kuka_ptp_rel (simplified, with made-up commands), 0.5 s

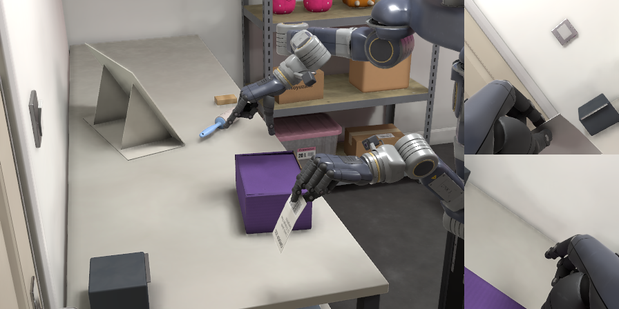R joints 48 86 -84 126 39 -87 79, 477 -144 201, 25 -1 -97, 97 -6 25, 71, tips 15 -12 123, 15 105 124, 7 43 74, -10 40 66, -22 39 60. L joints 61 -3 -42 134 24 -54 -20, 479 252 208, 70 0 -71, -71 0 -70, 0, tips 16 -44 123, 16 -54 125, 6 -45 63, -10 -43 56, -22 -42 51. Torso joints 558. Base. Camera 825 1273 792, -19 -89 -41, -97 22 -3

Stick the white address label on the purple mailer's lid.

R: PTP_REL {A1 -0.44, A2 -0.01, A3 -0.14, A4 -0.52, A5 -0.04, A6 0.05, A7 -0.04}
R: GRIP(71.0)
L: PTP_REL {A1 0.04, A2 0.43, A3 0.01, A4 -0.50, A5 0.14, A6 0.11, A7 0.19}
L: GRIP(0.5)
SET_base({forward -99.0, left -14.0, turn_left -4.95})
